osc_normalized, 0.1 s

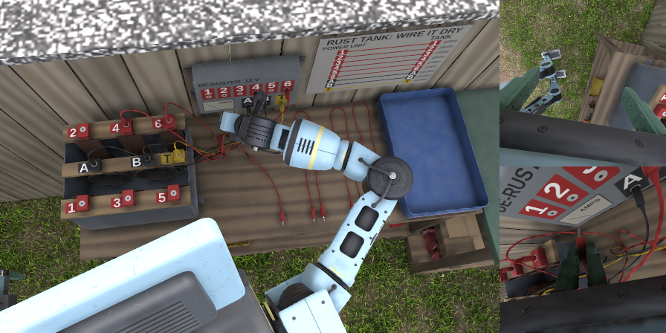R 590 -320 1029, 65 15 -74, -38 -78 -49, 11. L 356 317 1102, 0 -1 -100, 93 -36 0, 110. Base. Camera 123 -149 2075, 28 -15 -95, -45 -89 1

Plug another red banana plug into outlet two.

[0.051, -0.008, -0.004, -0.005, -0.003, 0.019, 1.00, 0.000, 0.000, 0.000, 0.000, 0.000, 0.000, -1.00, 0.000, 0.000, 0.000]
